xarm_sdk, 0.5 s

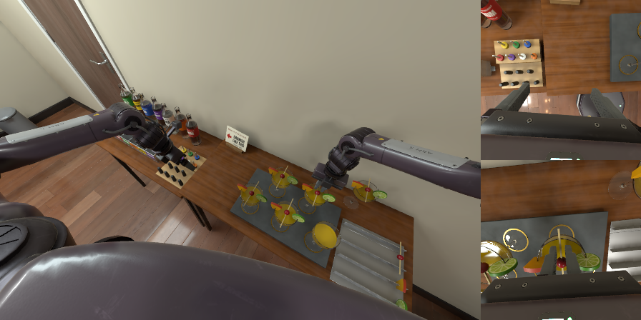R 522 -227 166, 0 0 -100, -30 -96 0, 15. L 473 343 242, 27 -13 -96, -43 -90 0, 110. Base. Camera 128 18 823, 56 13 -81, 23 -97 0
right.set_servo_cartesian([521.8, -226.8, 165.8, -179.7, 0.1, -17.2])
right.set_gripper_position(112)
left.set_servo_cartesian([473.3, 343.0, 242.3, 179.8, -17.2, -25.2])
left.set_gripper_position(850)
base.move(0.0, 0.0, 0.0)

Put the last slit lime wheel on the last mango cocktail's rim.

right.set_servo_cartesian([501.5, -245.7, 214.4, -179.9, 0.0, -22.5])
right.set_gripper_position(422)
left.set_servo_cartesian([473.5, 343.0, 242.3, 179.9, -17.2, -25.2])
base.move(0.1, 0.2, 0.0)
